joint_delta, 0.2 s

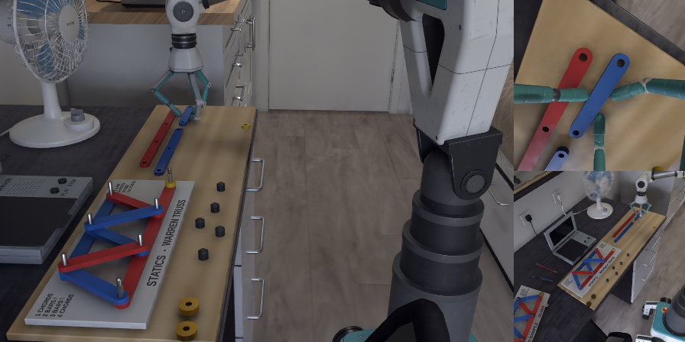R joints 107 92 -115 91 -91 74 14, 421 -559 -9, 0 0 -100, -97 24 0, 31, tips 0 -22 167, 19 11 167, -19 11 167. Torso joints 256. Base. Camera 495 778 513, -16 -88 -44, -98 19 0

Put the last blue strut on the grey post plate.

R498498499498501496500501t500500500i500500500m500500500 B500500500
